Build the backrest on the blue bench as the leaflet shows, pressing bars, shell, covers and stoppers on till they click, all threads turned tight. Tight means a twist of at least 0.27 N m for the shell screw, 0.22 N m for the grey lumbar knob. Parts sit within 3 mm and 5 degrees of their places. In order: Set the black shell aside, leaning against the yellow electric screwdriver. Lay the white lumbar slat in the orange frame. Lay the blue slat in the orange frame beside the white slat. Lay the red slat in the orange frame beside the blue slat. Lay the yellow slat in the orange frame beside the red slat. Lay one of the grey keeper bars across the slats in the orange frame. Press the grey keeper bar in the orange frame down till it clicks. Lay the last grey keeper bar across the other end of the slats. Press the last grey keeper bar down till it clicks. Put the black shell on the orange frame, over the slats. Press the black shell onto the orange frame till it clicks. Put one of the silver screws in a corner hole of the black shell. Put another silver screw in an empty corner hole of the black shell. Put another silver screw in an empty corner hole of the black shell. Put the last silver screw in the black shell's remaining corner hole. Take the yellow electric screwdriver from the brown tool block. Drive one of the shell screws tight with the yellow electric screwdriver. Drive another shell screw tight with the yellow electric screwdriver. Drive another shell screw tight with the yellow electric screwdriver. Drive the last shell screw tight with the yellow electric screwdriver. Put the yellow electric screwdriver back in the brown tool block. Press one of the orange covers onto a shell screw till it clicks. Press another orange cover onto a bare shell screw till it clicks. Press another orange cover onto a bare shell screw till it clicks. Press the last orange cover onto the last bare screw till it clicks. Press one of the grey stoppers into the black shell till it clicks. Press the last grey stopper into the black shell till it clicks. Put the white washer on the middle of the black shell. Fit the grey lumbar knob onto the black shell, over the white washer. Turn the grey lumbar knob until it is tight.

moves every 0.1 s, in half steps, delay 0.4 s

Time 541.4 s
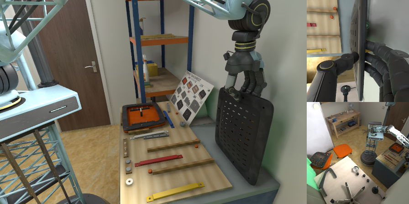C525 R581561388514599508598485516008t500491674i530522678m500522677r470522677e464458356

R542506508503502482500t500487502i500503500m500503500
R541508506503502482500t500490502m500501501r500503501
R537508508503502482500t500491501i500504500m500504500r500505500
R534508506502502485500t500491501i500506501m500507501r500508501
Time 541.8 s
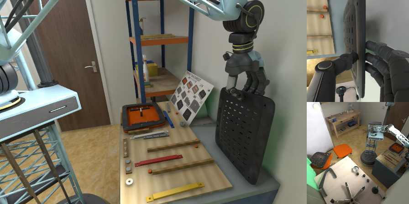C525 R585561389526596510595472515015t500487674i530526678m500526677r470526677e461455354

R528506504503500486500i500505500m500505500r500506500
R524506505503500489500i500502500m500502500r500503500
R516496504502500492500i500499500m500499500r500499500
R509482504i500498500m500498500r500498500
